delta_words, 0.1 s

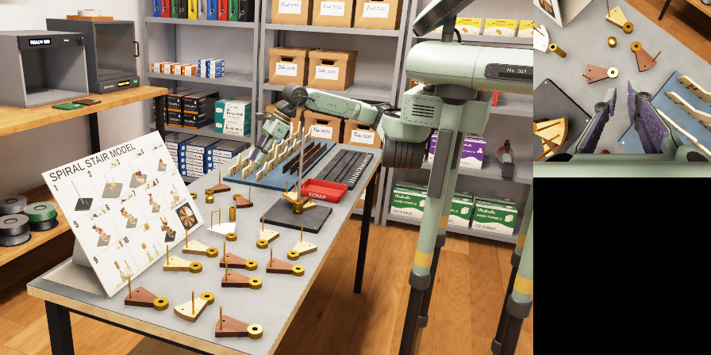R -10 473 1497, -47 87 -16, -32 0 95, 18. Base. Camera 604, 1 34 94, 100 -4 0

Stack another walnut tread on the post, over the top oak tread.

R left 33 down 7 away 13 cw 10 B500500500
